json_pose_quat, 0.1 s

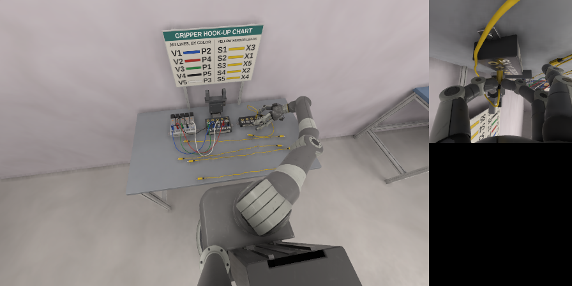R 691 -270 913, 30 77 -56, -93 37 0, 5, tips 0 -17 159, 30 93 176, 0 11 161, -30 93 177. Base. Camera 6 146 1762, 51 -8 -86, -15 -99 0
{"arm": {"position": [0.691, -0.270, 0.913], "rotation": [0.385, -0.498, 0.731, 0.264], "gripper": 0.005, "thumb": [0.000, -0.017, 0.159], "index": [0.030, 0.093, 0.176], "middle": [0.000, 0.011, 0.161], "ring": [-0.030, 0.093, 0.177]}, "base": [0.000, 0.000, 0.000]}

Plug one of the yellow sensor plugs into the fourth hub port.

{"arm": {"position": [0.691, -0.271, 0.908], "rotation": [0.384, -0.498, 0.732, 0.264], "gripper": 0.000, "thumb": [0.000, -0.005, 0.151], "index": [0.030, 0.094, 0.176], "middle": [0.000, -0.006, 0.150], "ring": [-0.030, 0.094, 0.176]}}
